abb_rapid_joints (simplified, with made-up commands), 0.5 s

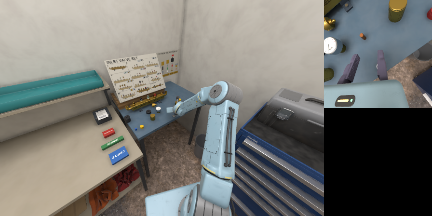R joints 35 47 37 107 43 -26 129, 698 -97 874, 76 -5 -65, -7 -100 0, 45. Torso joints 459. Head -13 38. Camera 24 165 1459, 76 -18 -62, -23 -97 0
MoveAbsJ [35.4,46.7,36.5,106.9,43.5,-25.8,128.9], v10, fine, tool0;
g_MoveTo 44.6;
Set_torso [459.3];
Set_head [-13.1,38.3];

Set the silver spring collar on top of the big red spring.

MoveAbsJ [40.7,47.7,39.4,112.3,39.5,-29.3,131.9], v80, fine, tool0;
Set_head [-13.1,38.2];
